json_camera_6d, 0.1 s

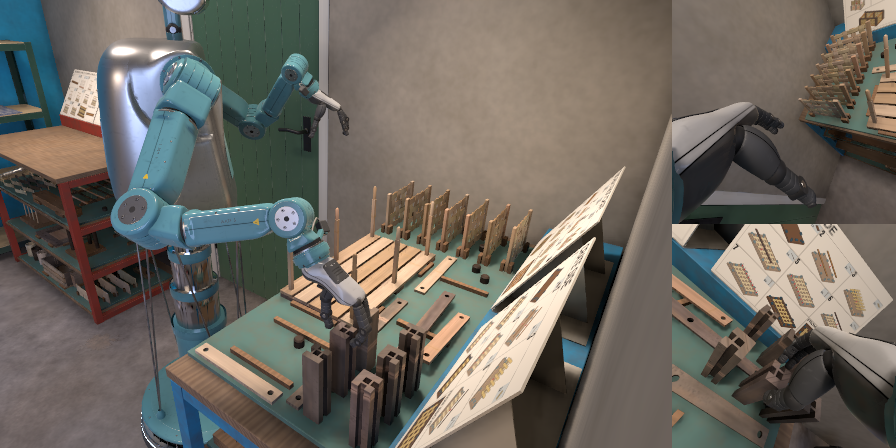R 13 188 780, -2 91 42, 79 27 -55, 48, tips 15 15 124, 21 78 126, 4 78 125. L -22 -292 1397, -2 91 42, -93 15 -35, 96, tips 15 12 123, 21 -106 124, 4 -106 125. Base. Camera 655, 2 -90 -43
{"right": {"position": [0.013, 0.188, 0.780], "rotation": [0.611, -0.324, 0.722, 0.791, 0.273, -0.547], "gripper": 0.048, "thumb": [0.015, 0.015, 0.124], "index": [0.021, 0.078, 0.126], "middle": [0.004, 0.078, 0.125]}, "left": {"position": [-0.022, -0.292, 1.397], "rotation": [0.378, 0.398, -0.836, -0.926, 0.146, -0.349], "gripper": 0.096, "thumb": [0.015, 0.012, 0.123], "index": [0.021, -0.106, 0.124], "middle": [0.004, -0.106, 0.125]}, "base": [0.000, 0.000, 0.000]}

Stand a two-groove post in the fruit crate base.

{"right": {"position": [0.013, 0.198, 0.784], "rotation": [0.611, -0.324, 0.722, 0.792, 0.272, -0.547], "gripper": 0.045, "thumb": [0.015, 0.018, 0.124], "index": [0.021, 0.076, 0.126], "middle": [0.004, 0.077, 0.125]}, "left": {"position": [-0.022, -0.292, 1.397], "rotation": [0.378, 0.398, -0.836, -0.926, 0.146, -0.349], "gripper": 0.096, "thumb": [0.015, 0.012, 0.123], "index": [0.021, -0.106, 0.124], "middle": [0.004, -0.106, 0.125]}, "base": [0.000, 0.000, 0.000]}
